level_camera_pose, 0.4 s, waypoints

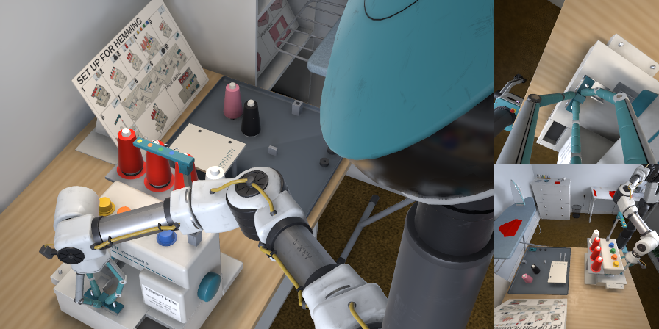R -312 1366 907, 1 100 1, 49 -1 87, 15, tips 0 -10 200, 16 7 200, -12 5 200. Base. Camera 2243, 0 72 69, 100 0 0
R422841477501600501549499587015t500500500i500500500m500500500 B500500500

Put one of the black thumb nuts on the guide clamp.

R426831474501600501544499590029t500490500i503503500m494505500
